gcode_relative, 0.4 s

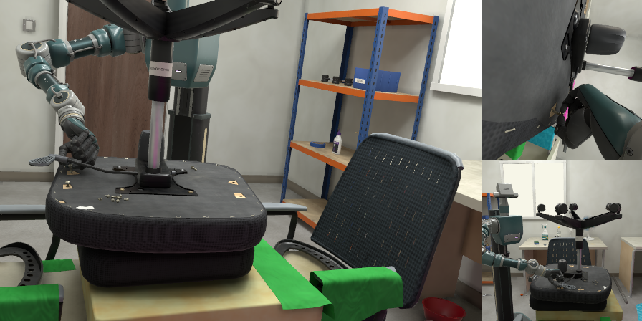R 612 68 834, 80 15 -58, -18 98 0, 0, tips 17 35 106, 19 55 108, 7 44 67, -10 42 59, -22 41 53. Camera 1526 888 1144, -91 -37 -21, -40 91 11

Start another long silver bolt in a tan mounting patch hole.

G91 G1 X-2.0 Y-0.2 Z-0.7 A0.0 B0.0 C0.0 S0.4
